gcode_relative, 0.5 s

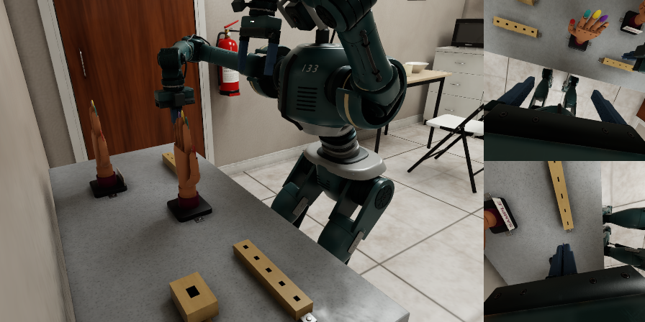R 411 -214 187, 1 1 -100, -100 -2 -1, 1. L 270 19 384, 19 1 -98, 5 -100 0, 109. Base. Camera 740 773 510, -45 -80 -40, -87 50 -3

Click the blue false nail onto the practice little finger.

T1 G91 G1 X20.7 Y78.6 Z85.2 A0.0 B0.0 C0.0 S0.1
